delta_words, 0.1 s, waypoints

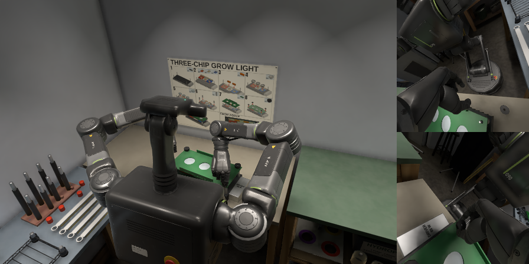R 56 798 843, 0 100 -1, -7 -1 -100, 11, tips 12 28 124, 15 64 126, 6 45 63, -10 43 56, -22 42 51. L -196 723 928, 0 100 0, -11 0 99, 20, tips 15 -23 124, 15 -71 125, 6 -44 74, -10 -40 66, -21 -39 60. Base. Camera 896, -4 54 84, 100 7 0

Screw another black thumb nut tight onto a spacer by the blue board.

R up 2 tipaway 0 close 11t513534484i506469485m500500500r500500500l501498502 L left 2 down 4 away 2 cw 1 open 1t500501500i500500500m500500499r500500499l500500500 B501500500
